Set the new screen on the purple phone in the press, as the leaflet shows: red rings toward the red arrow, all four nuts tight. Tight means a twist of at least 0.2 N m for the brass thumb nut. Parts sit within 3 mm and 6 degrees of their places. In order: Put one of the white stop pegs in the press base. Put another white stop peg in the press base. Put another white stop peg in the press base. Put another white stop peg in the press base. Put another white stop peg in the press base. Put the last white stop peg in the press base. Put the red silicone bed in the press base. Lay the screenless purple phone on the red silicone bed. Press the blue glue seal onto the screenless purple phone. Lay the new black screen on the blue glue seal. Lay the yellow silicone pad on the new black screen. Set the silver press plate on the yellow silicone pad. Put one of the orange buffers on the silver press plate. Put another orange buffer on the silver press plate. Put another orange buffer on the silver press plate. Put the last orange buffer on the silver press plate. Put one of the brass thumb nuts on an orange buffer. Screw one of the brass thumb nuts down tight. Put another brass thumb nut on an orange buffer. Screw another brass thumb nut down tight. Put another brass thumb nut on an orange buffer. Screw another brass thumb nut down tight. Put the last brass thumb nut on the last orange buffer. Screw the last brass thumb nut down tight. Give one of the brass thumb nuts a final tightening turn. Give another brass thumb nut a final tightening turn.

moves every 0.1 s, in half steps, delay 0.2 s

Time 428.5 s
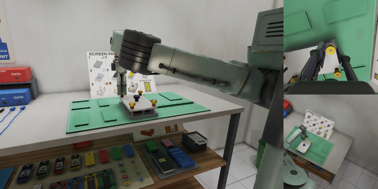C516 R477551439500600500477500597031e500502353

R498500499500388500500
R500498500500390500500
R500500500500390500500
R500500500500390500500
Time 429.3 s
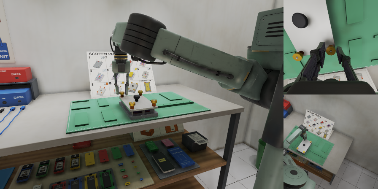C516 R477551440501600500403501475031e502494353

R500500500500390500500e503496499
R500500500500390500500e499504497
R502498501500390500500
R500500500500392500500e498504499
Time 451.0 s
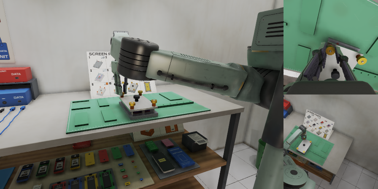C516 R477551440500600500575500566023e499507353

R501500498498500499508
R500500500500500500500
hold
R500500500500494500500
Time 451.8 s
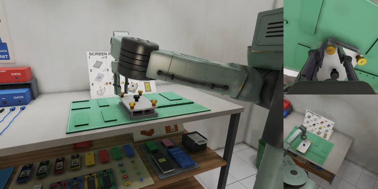C516 R477551439500600500568500573037e499506353

R498500499500402500500
R500500500500402500500
R500500500500402500500
R500500500500404500500
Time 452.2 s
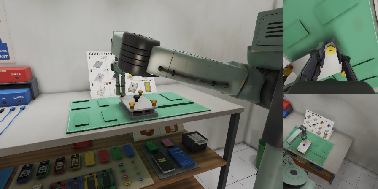C516 R477551439500600499505501600031e500504353

R500498500500424500500
R500500500500448500500
R500500500500476500500
R500500500500492500500
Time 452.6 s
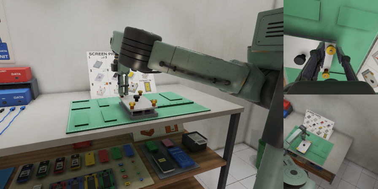C516 R477551439500600499444501583031e500501353

hold
R500500500500500500481
hold
hold
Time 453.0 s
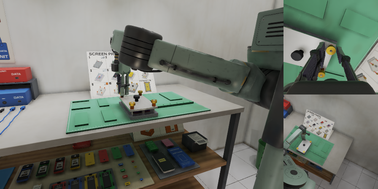C516 R477551439500600499435501576031e500501353

hold
hold
hold
R501500498500504500500
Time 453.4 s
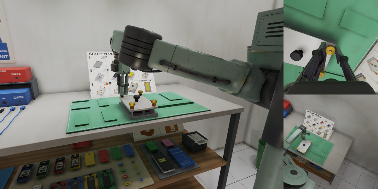C516 R477551440500600500435500576024e500501353

R501500498500522500500
R501500498500542500500
R503500499500554500500
R501500498500554500500
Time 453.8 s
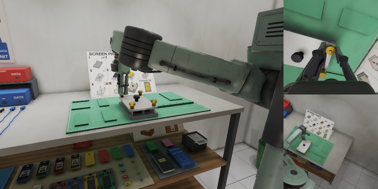C516 R477551440500600500442500581024e500501353

R501500498498534499500
R501500498498514499500
hold
hold
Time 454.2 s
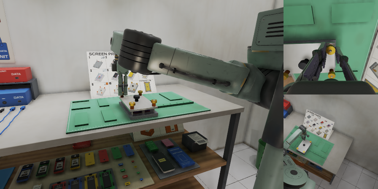C516 R477551440500600500468500595023e500503353

R499500497500524500500
R499500497500546500500
R498500499500554500500
R500500500500552500500
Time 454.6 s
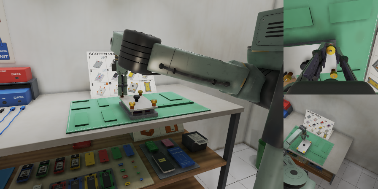C516 R477551440500600500478500598024e500503353

R501500498498536499500
hold
hold
hold
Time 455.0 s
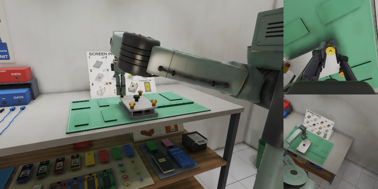C516 R477551440500600500507500600023e500504353

R503500499500502500514
R503500499500502500511
hold
R500500500
hold
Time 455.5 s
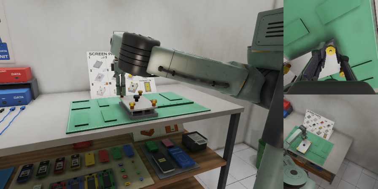C516 R477551439500600500508500600029e500504353

hold
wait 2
R500478500500498500500
R502458496500488500500
R506456485500452500500
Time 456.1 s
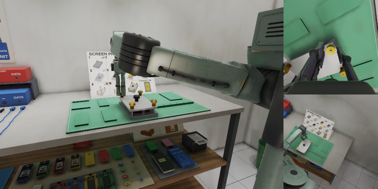C516 R477551439500600500508500600034e500504353

R511470474500414500500
R511486468500392500500
R512494466500390500500
R512500466498386499500e515468463
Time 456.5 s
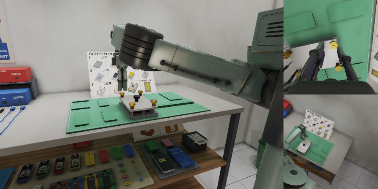C516 R478544437500600500476500597034e501499351

R513498468500386500500
R513498468500388500500
R514498467501388498500e508494464
R514498467501390498500e506502464
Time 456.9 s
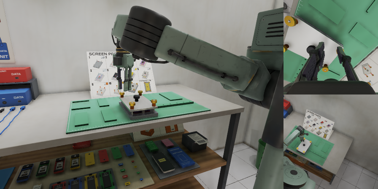C516 R481543430500600500413500549034e504493343

R514500467500388500500e505504465
R513500468500388500500e508498469
R513500468500386500500e511496468
R512498466501388498500e509502467
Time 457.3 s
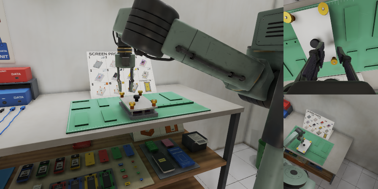C516 R484543423500600500404500472034e506491336

R514498467501388498500e512496466
R514500467498388499500e508504469
R514498467498386499500e512496470
R513500468500388500500e513500468
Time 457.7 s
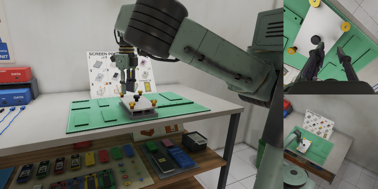C516 R486543416500600501454501411034e508491328

R513498467500386500500e515496467
R513500468501390498500e512504470
R511498468501386498500e513502468
R514500467498388499500e516494470
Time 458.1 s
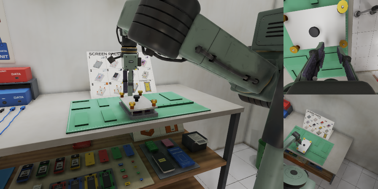C516 R489542409499600501533501406034e511491321

R513500468498394499500e514502471
R509508478500422500500e509508478
R505518487500452500500
R500514494500478500500
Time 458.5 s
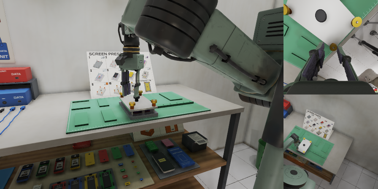C516 R492542402499600500591501459034e514491315

R501506498
R500500500
hold
R500502500
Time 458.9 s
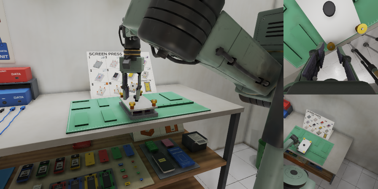C516 R492545400499600500598501480034e515491313

R500512500
R500524500
R500530500
R500528500
R500518500
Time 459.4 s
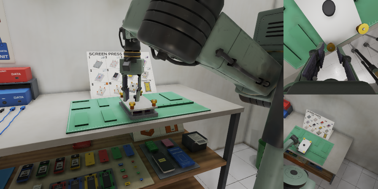C516 R492547400499600500598501480034e514492313

hold
hold
R500500500500498500478
hold
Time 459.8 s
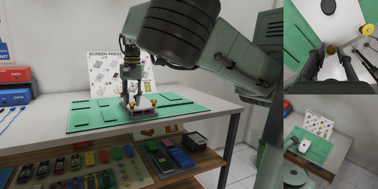C516 R492551400499600500598501480034e514494312

hold
hold
R498498499500500500500
hold
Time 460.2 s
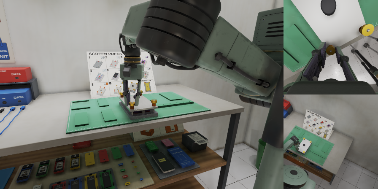C516 R493551400499600500598501480024e514494312

hold
hold
R497498501500544500500
R497498501500586500500
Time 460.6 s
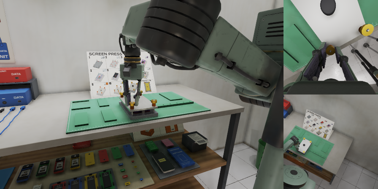C516 R493551400500600500598500480023e514494312

R497498501500608500500
R497498501500610500500
R497498501500608500500e486540503
R497498501500608500500
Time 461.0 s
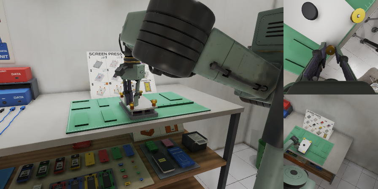C516 R492551400500600500577500436023e512498312

R497498501500608500500e495514502
R499498502500608500500e500498500
R499498502500608500500
R499498502500608500500e499500502
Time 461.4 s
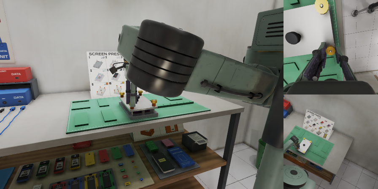C516 R492551400500600500510500401023e510504313

R499498502500608500500e501492503
R499498502500608500500
R499498502501610498500e501492503
R500498500501608498500
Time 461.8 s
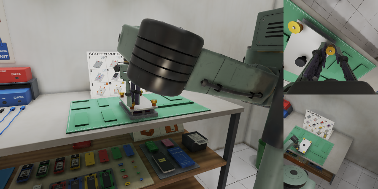C516 R492551400500600500438500421023e510504313

R500498500502608501500
R502498501500608500500e501498498
R502498501500606500500e503488499
R500498500500608500500
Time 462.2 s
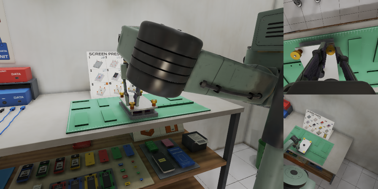C516 R492551400500600500401500488023e510506313

R500498500500608500500e501500498
R500498500500608500500e502494501
R500498500500606500500e500500500
R501498498500608500500e503492499
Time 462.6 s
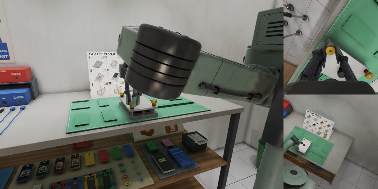C516 R492551401500600500421500561023e510505313

R501498498500608500500
R501498498500604500500e497510503
R498500499500584500500e502494501
R500500500498556499500e506476502
